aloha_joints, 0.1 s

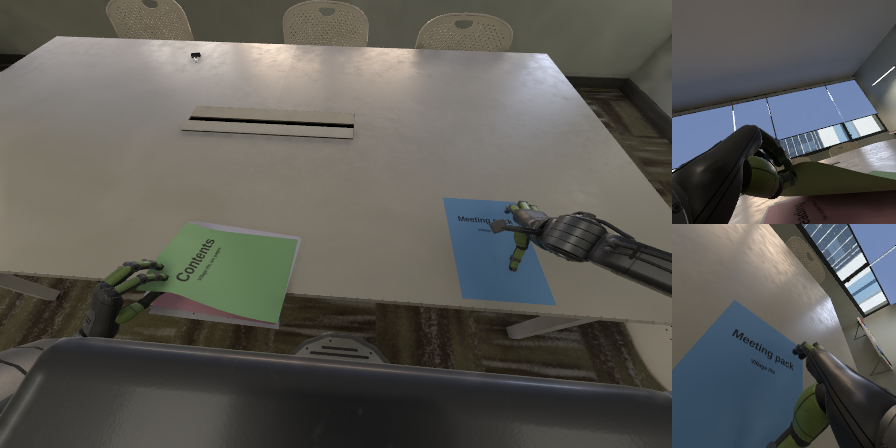R joints 52 80 -81 116 27 -56 71, 425 -408 774, 0 -14 -99, 97 -22 3, 96, tips 15 -36 106, 21 129 107, 4 131 108, -13 131 104, -30 124 84. L joints -63 41 21 101 14 62 44, 239 378 832, 77 -51 -37, -45 -3 -89, 7, tips 19 -38 125, 21 -51 121, 4 -68 125, -12 -68 122, -28 -71 109. Torso joints 371. Base. Head 5 58. Camera 88 5 1326, 54 4 -84, 8 -100 0
[-1.100, 0.716, 0.367, 1.767, 0.239, 1.091, 0.772, 0.07, 0.019, -0.038, 0.125, 0.021, -0.051, 0.121, 0.004, -0.068, 0.125, -0.012, -0.068, 0.122, -0.028, -0.071, 0.109, 0.911, 1.388, -1.421, 2.020, 0.478, -0.971, 1.246, 1.00, 0.015, -0.036, 0.106, 0.021, 0.129, 0.107, 0.004, 0.131, 0.108, -0.013, 0.131, 0.104, -0.030, 0.124, 0.084, 0.371, 0.000, 0.000, 0.000, 0.080, 1.005]

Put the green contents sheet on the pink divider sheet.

[-1.072, 0.720, 0.356, 1.705, 0.234, 1.139, 0.783, 0.00, 0.019, -0.040, 0.124, 0.020, -0.048, 0.119, 0.004, -0.068, 0.125, -0.012, -0.068, 0.122, -0.028, -0.071, 0.109, 0.910, 1.387, -1.421, 2.020, 0.478, -0.971, 1.246, 1.00, 0.016, -0.036, 0.106, 0.021, 0.129, 0.107, 0.004, 0.130, 0.108, -0.013, 0.131, 0.104, -0.031, 0.125, 0.083, 0.371, 0.000, 0.000, 0.000, 0.079, 1.003]
